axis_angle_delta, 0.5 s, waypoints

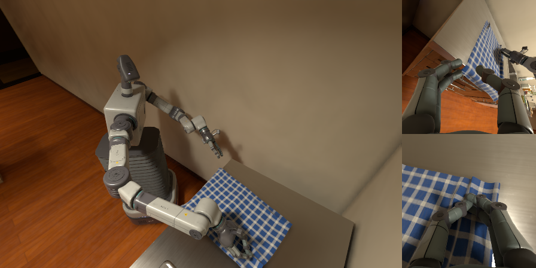R 634 -841 933, 61 -43 -67, -56 -83 2, 0, tips 0 -2 145, 12 3 147, -12 3 147. L 601 -344 968, 40 -79 -47, -34 -60 72, 24, tips 0 21 145, 12 -20 146, -12 -20 147. Camera 480 -1094 1747, 3 77 -63, 99 -8 -6

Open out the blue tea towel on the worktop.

right position: -0.7 -0.6 0.0; thumb: 0.0 1.1 -0.6; index: 0.0 -1.0 -0.4; middle: 0.0 -0.8 -0.3
left position: 0.2 -0.7 0.0; rotation: 0.42 -0.72 -0.56 3.6; gripper: 1.6; thumb: 0.0 -0.5 0.0; index: 0.0 0.4 0.0; middle: 0.0 0.5 0.0
